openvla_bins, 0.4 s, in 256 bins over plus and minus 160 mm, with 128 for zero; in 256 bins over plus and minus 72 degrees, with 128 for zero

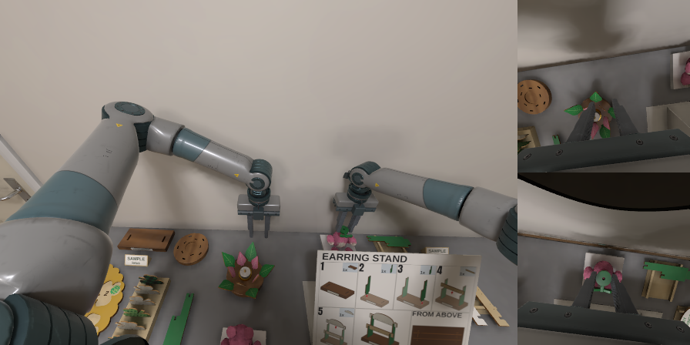R 328 214 761, 0 80 60, 100 2 -3, 35. L 0 214 701, 0 80 60, 100 2 -3, 40. Base. Camera 744, 0 -80 -60

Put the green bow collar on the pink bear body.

128 134 133 128 128 128 0 128 128 128 128 128 128 81 128 128 128
